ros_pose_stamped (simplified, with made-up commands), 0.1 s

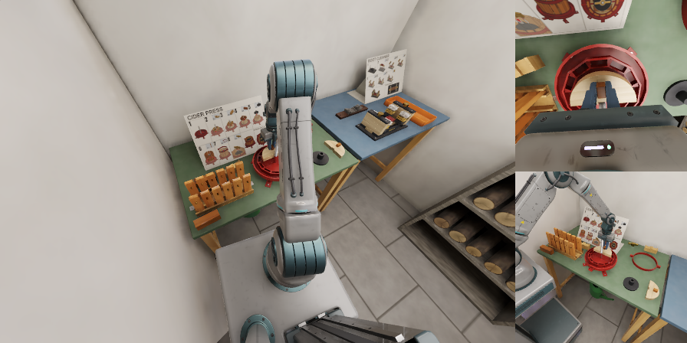R 587 -150 122, 1 -2 -100, 14 -99 2, 15. Base. Camera -6 126 764, 57 -19 -80, -32 -95 0
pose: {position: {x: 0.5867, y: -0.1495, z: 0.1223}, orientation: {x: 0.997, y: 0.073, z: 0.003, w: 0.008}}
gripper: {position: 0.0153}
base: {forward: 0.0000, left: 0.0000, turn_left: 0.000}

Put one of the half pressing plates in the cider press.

pose: {position: {x: 0.5863, y: -0.1483, z: 0.1162}, orientation: {x: 0.998, y: 0.068, z: -0.005, w: 0.005}}
gripper: {position: 0.0000}
base: {forward: -0.0001, left: 0.0000, turn_left: 0.000}
